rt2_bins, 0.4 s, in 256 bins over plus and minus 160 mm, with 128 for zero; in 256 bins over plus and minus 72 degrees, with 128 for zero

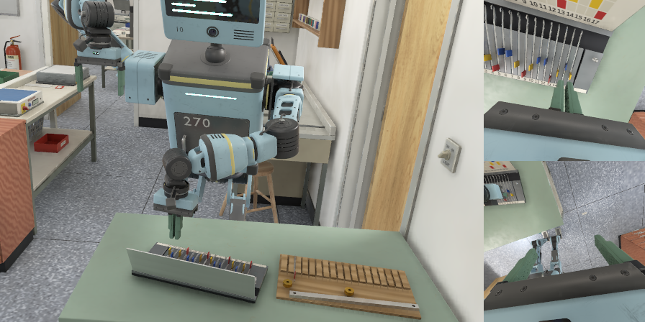R 364 -293 1171, 0 0 -100, 0 -100 0, 110. L 539 -20 827, 0 1 -100, -15 -99 -1, 5. Base. Camera 1640 227 1477, -93 -7 -35, -10 99 8

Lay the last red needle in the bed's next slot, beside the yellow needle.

0 128 128 128 128 128 128 0 135 206 137 128 128 132 238 128 128 128
